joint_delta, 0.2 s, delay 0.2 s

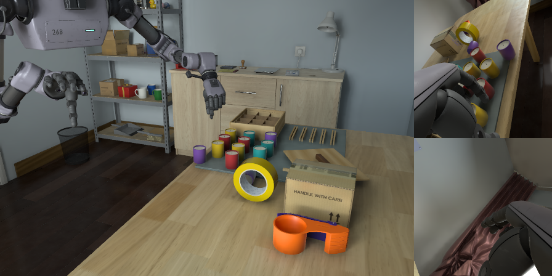R joints -17 9 140 146 36 -149, 475 -245 296, 80 -29 -53, 53 -7 84, 96, tips 15 -12 123, 26 105 124, 5 106 125, -16 106 122, -40 102 103. L joints -23 55 124 53 -52 -6, 385 373 120, -1 0 -100, -85 53 0, 29, tips 15 -16 124, 23 -77 126, 5 -44 74, -11 -40 65, -27 -38 59. Torso joints 459. Base. Camera 1226 -632 496, -61 71 -35, 76 65 -2

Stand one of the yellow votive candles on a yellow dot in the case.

L530380503311421662506t500504500i500496500m500500501r500500500l500500500
